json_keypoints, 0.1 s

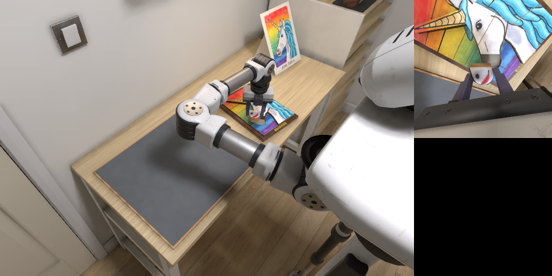R 605 -284 72, 0 0 -100, -80 -60 0, 48. Base. Camera 188 458 842, 45 -49 -74, -74 -67 0
{"arm": {"points": [605.3, -283.4, 191.6, 632.4, -263.6, 71.6, 578.3, -304.1, 71.7]}, "base": [0.0, 0.0, 0.000]}

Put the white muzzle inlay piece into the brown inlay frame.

{"arm": {"points": [593.2, -303.6, 186.6, 616.1, -287.2, 66.5, 570.0, -321.8, 66.8]}, "base": [-0.1, -0.1, 0.000]}
